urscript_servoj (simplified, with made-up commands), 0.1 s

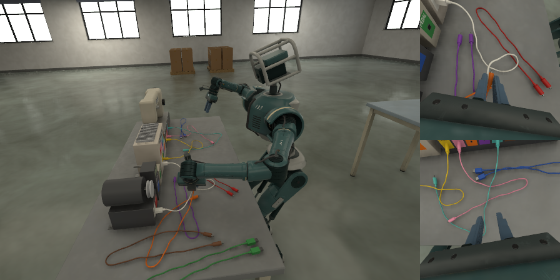R joints 137 96 -113 130 -87 91 26, 356 -370 172, 37 7 -93, 17 -99 0, 29. L joints 78 64 -80 76 -56 86 -88, 483 329 70, -7 -62 -78, -99 14 -2, 13. Torso joints 343. Base. Camera 481 1107 672, -9 -89 -45, -99 11 -3
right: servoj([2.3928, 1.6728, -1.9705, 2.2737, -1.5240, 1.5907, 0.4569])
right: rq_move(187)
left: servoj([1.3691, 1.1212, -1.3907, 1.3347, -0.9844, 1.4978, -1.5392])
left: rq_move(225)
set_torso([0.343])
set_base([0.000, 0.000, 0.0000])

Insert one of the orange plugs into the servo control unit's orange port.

left: servoj([1.3188, 1.1862, -1.3811, 1.2859, -0.9568, 1.5258, -1.6409])
left: rq_move(255)
